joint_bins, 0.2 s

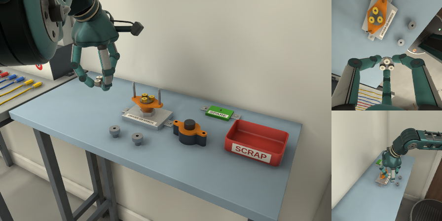R joints -49 12 88 -25 -69 -140, 393 293 122, 0 0 -100, -98 -20 0, 31, tips 0 -23 152, 20 12 152, -21 12 152. Torso joints 831. Base. Camera 54 -204 393, 64 56 -52, 66 -76 -1

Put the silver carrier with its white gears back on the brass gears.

151 133 120 141 139 106 28 128 128 128 128 128 128 128 128 128 128 128 128 128
